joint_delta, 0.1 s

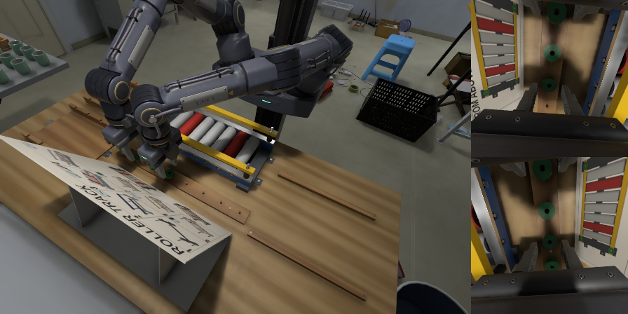R joints -8 64 -10 55 -12 63 -82, 638 -167 850, 0 0 -100, 100 2 0, 42. L joints -12 85 42 32 -61 83 -50, 635 -47 850, 0 0 -100, -100 -3 0, 42. Torso joints 506. Camera 878 279 1372, -57 -27 -77, -50 86 7

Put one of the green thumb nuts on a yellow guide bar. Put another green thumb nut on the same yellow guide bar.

R501504500499500497500500 L500504499497500497498500
